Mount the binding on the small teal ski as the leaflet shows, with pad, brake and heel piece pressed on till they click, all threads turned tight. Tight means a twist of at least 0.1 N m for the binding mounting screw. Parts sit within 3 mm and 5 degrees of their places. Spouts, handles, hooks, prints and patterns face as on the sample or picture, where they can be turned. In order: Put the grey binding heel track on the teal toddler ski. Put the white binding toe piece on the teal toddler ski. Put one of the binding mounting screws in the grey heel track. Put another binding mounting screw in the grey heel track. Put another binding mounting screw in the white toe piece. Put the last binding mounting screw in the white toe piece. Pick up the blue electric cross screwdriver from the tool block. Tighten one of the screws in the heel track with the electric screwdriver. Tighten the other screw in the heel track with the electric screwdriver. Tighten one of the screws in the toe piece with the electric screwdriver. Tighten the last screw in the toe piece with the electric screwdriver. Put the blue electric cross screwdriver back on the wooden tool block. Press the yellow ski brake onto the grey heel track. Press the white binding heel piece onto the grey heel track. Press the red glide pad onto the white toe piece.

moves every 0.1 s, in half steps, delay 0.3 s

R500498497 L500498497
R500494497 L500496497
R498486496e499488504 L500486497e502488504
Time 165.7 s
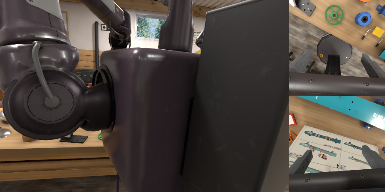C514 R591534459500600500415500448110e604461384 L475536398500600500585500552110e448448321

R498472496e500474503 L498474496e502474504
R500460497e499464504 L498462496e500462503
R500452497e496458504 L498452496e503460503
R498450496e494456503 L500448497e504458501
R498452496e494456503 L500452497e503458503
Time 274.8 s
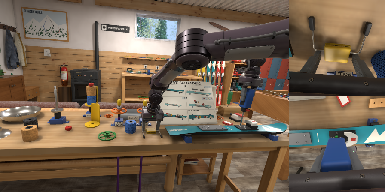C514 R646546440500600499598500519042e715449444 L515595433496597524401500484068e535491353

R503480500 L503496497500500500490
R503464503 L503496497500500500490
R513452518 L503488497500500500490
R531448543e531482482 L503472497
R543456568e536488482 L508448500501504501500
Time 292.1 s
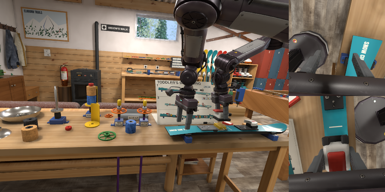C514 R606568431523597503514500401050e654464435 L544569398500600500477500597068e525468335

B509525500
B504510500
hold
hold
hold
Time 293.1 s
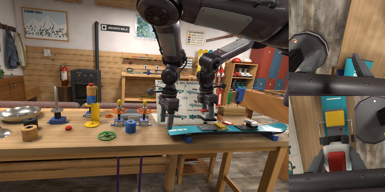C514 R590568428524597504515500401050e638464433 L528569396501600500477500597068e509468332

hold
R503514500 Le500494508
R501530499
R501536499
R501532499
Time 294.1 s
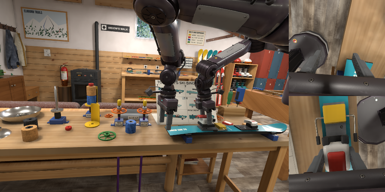C514 R590576428524597504515500401050e636468433 L528569396501600500477500597068e508467333

hold
hold
hold
R501496499
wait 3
R504502498499502501500
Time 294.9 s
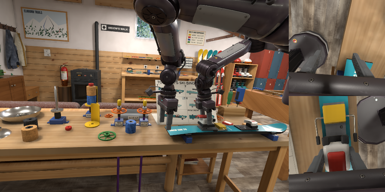C514 R590576428524597504515500401050e636468433 L528569396501600500477500597068e508467333

R504506498
R504508498
R501508499
R501508499
R503508500
R504510498
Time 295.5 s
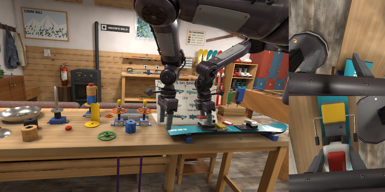C514 R590578428524597503514499401050e636470433 L528569396501600500477500597068e508467333

R504512498
R504518498500500500500
R504524498
R504528498
R504532498
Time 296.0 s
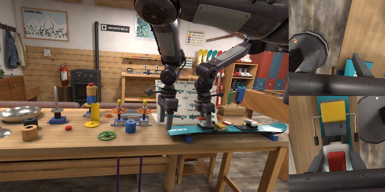C514 R590579428524597504513501401050e635471432 L528569396500600500477500597068e508467333

hold
hold
hold
R503522500
R503512500
R503502500
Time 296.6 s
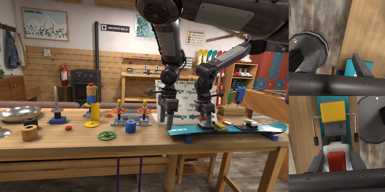C514 R590579428524597504513501401050e635471432 L529569396500600500477500597068e509467333

R503496500
R503494500
hold
hold
hold
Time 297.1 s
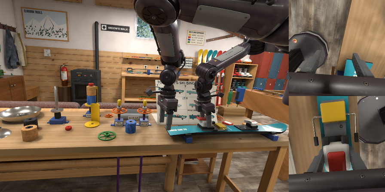C514 R590579428524597504513500401050e635471433 L528569396501600500477500597068e508467333

hold
R501494499500500500521
hold
hold
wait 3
R504500498
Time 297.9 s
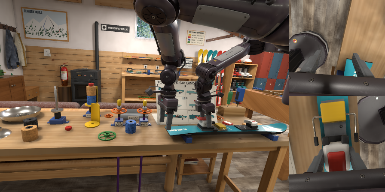C514 R589579428524597504513501401064e635471433 L528569396501600500477500597068e508467332

hold
R504492498
R504474498
R510454504499498501500e511468502
R523438513499496501500e529454510
R542448528499492504500e550456522
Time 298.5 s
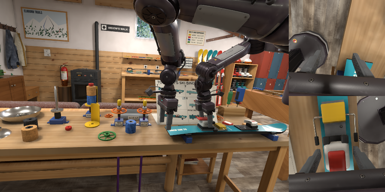C514 R590575428524597504514500401071e636469433 L528569396501600500477500597068e508467333

R564478546499486507500e570470533
R578504557497482509500e583484537
R581512560497482509500e586492534
R580514558497482509500
R578514557497482509500e594512528
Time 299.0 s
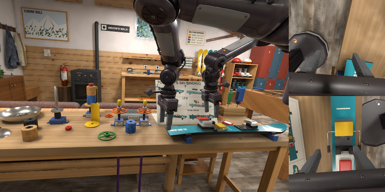C514 R604568440518598504525500403071e652459440 L528569396501600500477500597068e508467333

R580514558497482509500e597518522
R581514560496482510500e601524515
R581514557496482510500e604534509
R581514557497482509500e599540502
R581516557497482509500e590538494
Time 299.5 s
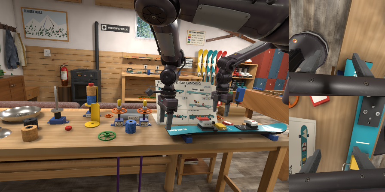C514 R623571455509600504540500408071e679462447 L528569396501600500477500597068e508467332

R580518558496482507500e576530489
R570528552497484506500e556536490
R556544539497488506500e537538493
R538548524499492504500
R517540511
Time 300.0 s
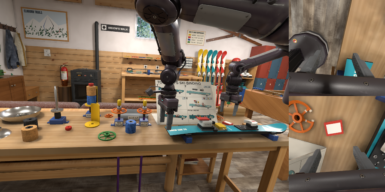C514 R645577470501600501555500416071e704471445 L529569396500600500477500597068e508467332

R503526503500498500500
hold
R498500496
hold
hold
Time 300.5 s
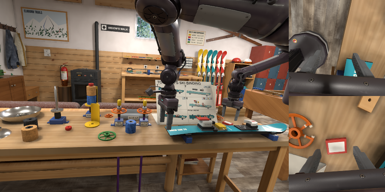C514 R649586474500600499558500419071e705476445 L528569396500600500477500597068e508467332

hold
hold
hold
R499500499
hold
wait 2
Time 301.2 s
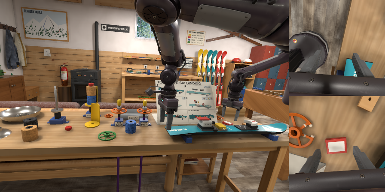C514 R649586474500600500558500419071e705476445 L528569396500600500477500597068e508467332

R500510497
R500524497
R503534497
R501534499
R501528499
R500520497
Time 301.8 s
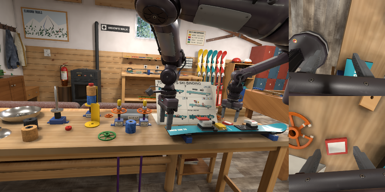C514 R649590474500600499558500419071e703479446 L528569396500600500477500597068e508467332

R500510497
hold
R501498499
hold
R501498499501498499460
